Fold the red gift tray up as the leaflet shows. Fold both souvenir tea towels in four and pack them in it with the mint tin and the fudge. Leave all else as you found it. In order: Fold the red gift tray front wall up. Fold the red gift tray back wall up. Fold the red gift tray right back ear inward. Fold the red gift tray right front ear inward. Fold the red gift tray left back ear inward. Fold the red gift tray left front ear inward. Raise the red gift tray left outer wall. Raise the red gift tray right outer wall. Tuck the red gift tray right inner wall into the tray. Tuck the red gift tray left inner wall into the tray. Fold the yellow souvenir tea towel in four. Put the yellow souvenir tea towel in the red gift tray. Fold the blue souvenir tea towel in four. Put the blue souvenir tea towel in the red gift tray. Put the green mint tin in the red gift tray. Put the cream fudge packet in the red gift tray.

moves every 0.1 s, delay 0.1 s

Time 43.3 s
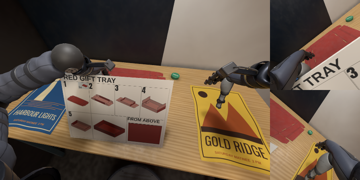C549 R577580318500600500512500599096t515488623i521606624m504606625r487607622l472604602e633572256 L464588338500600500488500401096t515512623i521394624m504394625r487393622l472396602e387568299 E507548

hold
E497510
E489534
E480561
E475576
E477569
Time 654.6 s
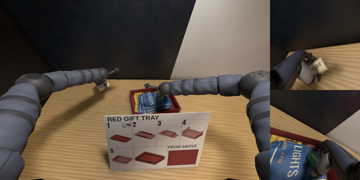C549 R544649368500600500528500596069t515505625i522589626m504589626r487589621l473591609e598560307 L442650394500600500557500418041t515482624i521427625m504425625r488427622l473429609e415566312 E500549

R500465500e506479498 L505480498
R505459500e512474495 L504480498
R514461500e517476489 L504480498
R516472500 L504485498
R509487500 L503492499
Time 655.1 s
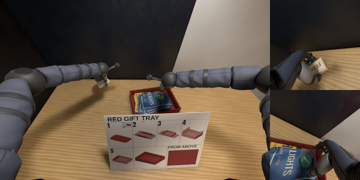C549 R547633368500600501528499596069t515505625i521589625m504589626r487589621l473591609e603551305 L444641393500600500557500418041t515482625i521427625m504425625r488427622l473429609e413561312 E500549

hold
hold
hold
hold
hold
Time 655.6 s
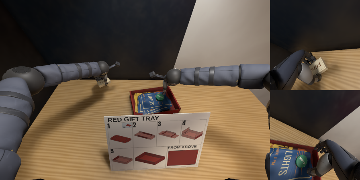C549 R549631368500600500528500596069t515505625i521589625m504589626r487589621l473591609e605550303 L445639393500600500557500418041t515482625i521427625m504425625r488427622l473429609e413561312 E500549

R501500499 L501499499
hold
hold
hold
R516493498t500491500i500508500m500509500r500509500l500507497 L514492493500503500500
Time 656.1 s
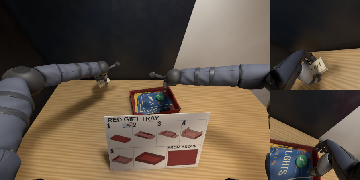C549 R549631368500600500528500596069t515505625i521589625m504589626r487589621l473591609e605550303 L445639393500600500557500418041t515482625i521427625m504425625r488427622l473429609e413561312 E500549

R532485497t500483499i500516500m500517500r500515500l500510496 L528486487500505500500
R539481496i500516499m500517500l500510496 L534488485501506500500
R539483496m500510499r500508500l499508496e524490476 L535495485500506500500
R539490496500499500500t500497499r500505500e523493475 L533500487500505500500e511497504
R540496496499498500500e523498473 L531500488500505500500e513496504
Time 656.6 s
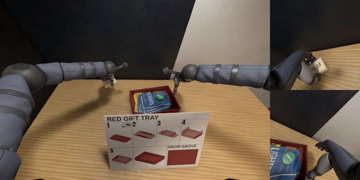C549 R566622367500600501528499596096t515489623i521606624m504606625r487604622l472602603e615545294 L459634386500600500549500413041t515482624i521427625m504425625r488427622l473429609e414558313 E500549

R541498496499498500500e522500473 L532499488500505500500e513497504
R542499495500498500500e520501473 L533500487499505500500e514499504
R542499495e519502472 L533499487500506500500
R541498495500498500500e516502474 L532499488500506500500
R540498495500498500500e514501475 L531500487500505500500
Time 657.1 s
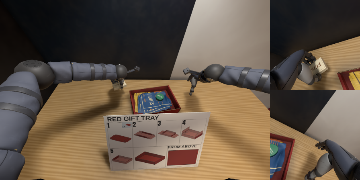C549 R589622364500600500525500597096t515488623i521606624m504606625r487607622l472604602e627546280 L477634380500600500540500408041t515482624i521427625m504425625r488427622l473429609e422557316 E500549

R540499495500498500500 L532500488500505500500
R541499496500498500500 L532500487500505500500
R542499495500498500500 L532499487500505500500
R541498495500498500500 L532499488500505499500e519500503
R541498495500498500500 L532500488500506500500e522498503
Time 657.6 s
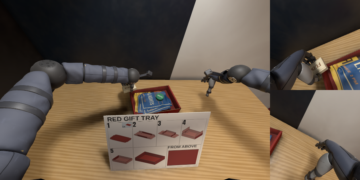C549 R611621361499600500520500598096t515488623i521606624m504606625r487607622l472604602e633547267 L494635373500600500531500405041t515482625i521427625m504425625r488427622l473429609e431558318 E500549

R541498496500498499500 L532500488500506500500
R541499495500498499500 L532500487500505500500
R541499495500498500500 L532499487500505500500
R541498496500498500500 L532501487500505500500
R541498495500498500500 L533510488
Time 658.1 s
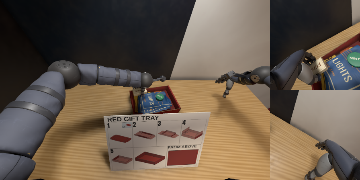C549 R636621359500600500516500599096t515488623i521606624m504606625r487607622l472604602e637550258 L514635366500600500520500402041t515482624i521427625m504425625r488427622l473429609e445560319 E500549

R537498496501498500500 L532518488e528522496
R524499498 L520514492e517520496
L506505497
hold
hold
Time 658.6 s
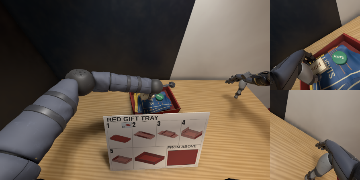C549 R646620358499600501515500599096t515488623i521606624m504606625r487607622l472604602e636551257 L522641362500600500520500402041t515482625i521427625m504425625r488427622l473429609e453567317 E500549

R499499499
hold
L501501501
L501506502e500510498
L500511503e499519496
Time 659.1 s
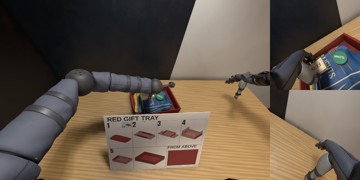C549 R646620358499600501515500599096t515488623i521606624m504606625r487607622l472604602e637551257 L522641363500600500520500402041t515482625i521427625m504425625r488427622l473429609e453567317 E500549

L500513504t501492499r500501500e500522495
L500513504e500522494
L501513504e500521493
L501512504e503518494
L500509502e501514495
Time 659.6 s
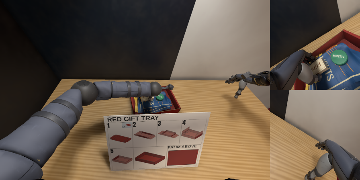C549 R646620358500600501515499599096t515488623i521606624m504606625r487607622l472604602e637551256 L523649365500600500520500402041t515482624i521427625m504425625r488427622l473429609e454580314 E500549

L500506500e500511496
L499505499e500509497
L500504500t500492499m500501500l500501500e500509496
L500504500e500508496
L500504500e501507497
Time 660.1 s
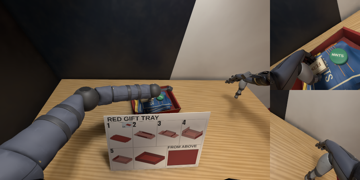C549 R646620358500600501515499599096t515488623i521606624m504606625r487607622l472604602e637551256 L523652365500600500520500402041t515482624i521427625m504425625r488427622l473429609e454584312 E500549

L500505499e499508496
L500505499e500508496
hold
hold
L500501500
hold
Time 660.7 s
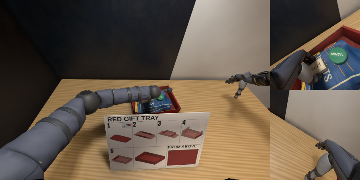C549 R646620358500600501515499599096t515488623i521606624m504606625r487607622l472604602e637551257 L523653365500600501520501402041t515482624i521427625m504426625r488427622l472429609e454587311 E500549

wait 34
Lt500493499r500501500l500499500
Lt500499499i500499500m500496500r500496500l500494501
L500500500t500505500i500492500m500492500r500493500l500488500
Lt500508500i500489500m500491500r500489500l500486500
Lt500509500i500489500l500490499
Lt500505500i500492500
hold
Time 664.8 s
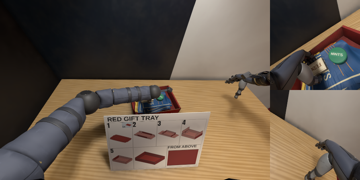C549 R646620358500600501515500599096t515488623i521606624m504606625r487607622l472604602e637551257 L523653365500600500520500402057t515489624i521417625m504417625r488417622l472415610e454587311 E500549

Li500499500l500499500
Li500501500
hold
hold
Li500501500
L499500500
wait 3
Le500496502
Le501487506
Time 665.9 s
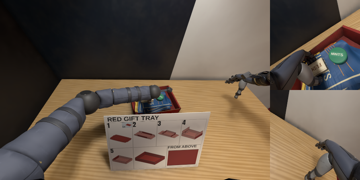C549 R646620358500600501515500599096t515488623i521606624m504606625r487607622l472604602e637551257 L523653365500600500520500402060t515491624i521415625m504416625r488416622l472413609e454587311 E500549

L500500500e503480508
R500500500 Le506474509
Le507473508
Le506475506
Le509477505
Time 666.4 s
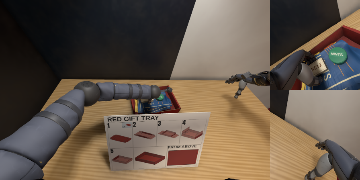C549 R646620358500600501515500599096t515488623i521606624m504606625r487607622l472604602e637551257 L523653365500600501520501402060t515491624i521416625m504416625r488416622l472413609e457574315 E500549

hold
hold
L499500500
hold
hold
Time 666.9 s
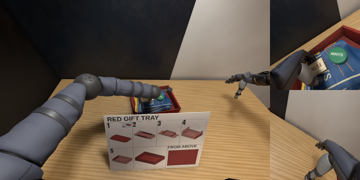C549 R646620358500600501515500599096t515488623i521606624m504606625r487607622l472604602e637551257 L523653365500600500520500402060t515491624i521416625m504416625r488416622l472413609e458571316 E500549

hold
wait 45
L500494500
L500488500
L500486500e493497501
L500485500e493499501
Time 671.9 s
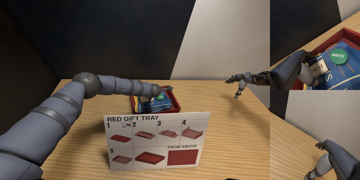C549 R646620358500600501515500599096t515488623i521606624m504606625r487607622l472604602e637551257 L523650365500600500520501402060t515491624i521416625m504416625r488416622l472413609e458569316 E500549

L499476500e491498502
L500468500e489497502
L500477500e492499501
L500492499e497502500
hold
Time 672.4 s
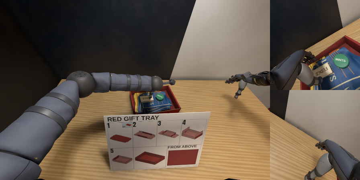C549 R646620358500600501515500599096t515488623i521606624m504606625r487607622l472604602e637551257 L523638365500600500520500402060t515491624i521416625m504416625r488415622l472413609e453569317 E500549

hold
L502497488493501499500t500502500i500498500m500497500r500497500l500498500e496506499
L504494476487502498500t500510500i500489500m500489500r500489500l500491497e491509498
L504492472485503498500t500519499i500485500m500481500r500482500l500485494
L504493472485503498500t500519499i500482499m500481500r500481500l501489495
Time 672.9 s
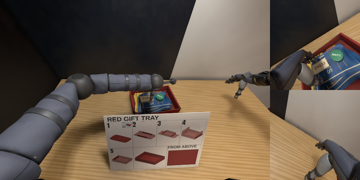C549 R646620358500600501515500599096t515488623i521606624m504606625r487607622l472604602e637551257 L524637356502599485517485403078t515500625i521406625m504406625r488405622l473406607e451572316 E500549

L505493472485503498500r500488499l500492496
L505493471484503498500i500494499l499495497
L505493472484503497500
L505493472485503497500l499496498
L505493471485503498500e500500500
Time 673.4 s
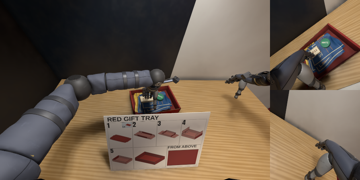C549 R646620358500600501515500599096t515488623i521606624m504606625r487607622l472604602e637551257 L527633342505592460511460409096t515512623i521394624m504394625r488394621l473399604e449573316 E500549

L505496473486502498500
L503506481491501499500
L502517489
L501522493
L501522494
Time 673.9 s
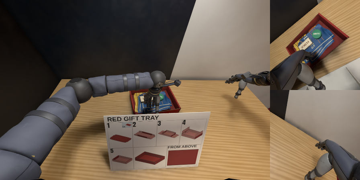C549 R646620358500600501515500599096t515488623i521606624m504606625r487607622l472604602e637551257 L529636330505584446508446416096t515512623i521394624m504394625r488393621l472396602e449576315 E500549

L500513497
L500505499
hold
hold
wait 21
Le501491503
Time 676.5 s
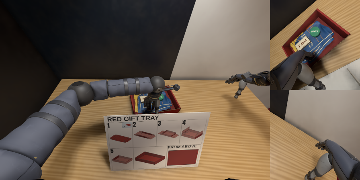C549 R646620358500600501515500599096t515488623i521606624m504606625r487607622l472604602e637551257 L529641329505584446508446416096t515512623i521394624m504394625r488393621l472396602e450579314 E500549

Le501480506
Le503473507
Le503472506
Le505471505
Le507472504
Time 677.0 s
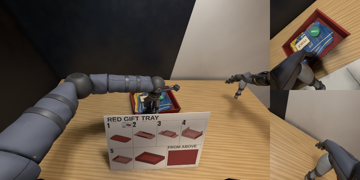C549 R646620358500600501515500599096t515488623i521606624m504606625r487607622l472604602e637551257 L529641329505584446508446416096t515512623i521394624m504394625r488393621l472396602e451566317 E500549

hold
hold
hold
hold
L500505500
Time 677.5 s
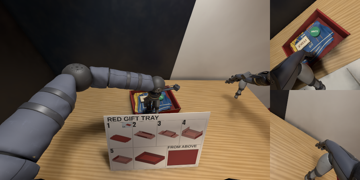C549 R646620358500600501515500599096t515488623i521606624m504606625r487607622l472604602e637551257 L529641329505584446508446416096t515512623i521394624m504394625r488393621l472396602e452562318 E500549

L500510500
L501513500e502515498
L500512500e501517498
Re500497501 L500509500e500513498
L499505500e499511498
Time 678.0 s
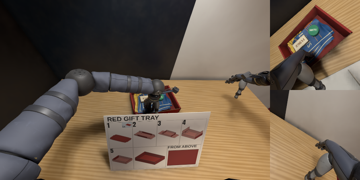C549 R646620357500600501515500599096t515488623i521606624m504606625r487607622l472604602e637551256 L529646329505584446508446416096t515512623i521394624m504394625r488393621l472396602e453567317 E500549

L500503500e498510498
L500503500e499510498
L500503500e499509498
L500503500e499508498
hold
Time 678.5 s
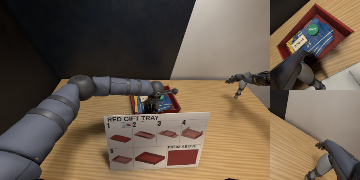C549 R646620358500600501515499599096t515488623i521606624m504606625r487607622l472604602e637550257 L529648330505584446508446416096t515512623i521394624m504394625r488394621l472396602e452573316 E500549

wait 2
Lm500499500
L499501499
hold
Lm499498500
hold
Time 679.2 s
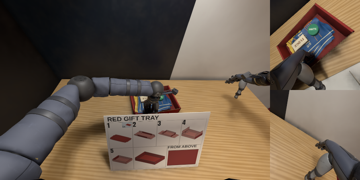C549 R646620358500600501515499599096t515488623i521606624m504606625r487607622l472604602e637550257 L529648330505584447508446416096t515512623i521394624m504394625r488394621l472396602e452573316 E500549

hold
L500501500
hold
hold
hold
Lm500497500
Li500499499
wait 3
Li500497499
hold
hold
